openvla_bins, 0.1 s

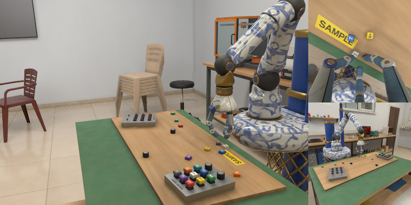R 254 114 1087, 3 97 26, -37 -23 90, 28, tips 0 -22 147, 19 11 147, -19 11 146. Base. Camera 462, -4 -97 -25

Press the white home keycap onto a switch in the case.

130 131 126 128 132 129 51 128 128 128 128 128 128 128 128 128 128 128 128
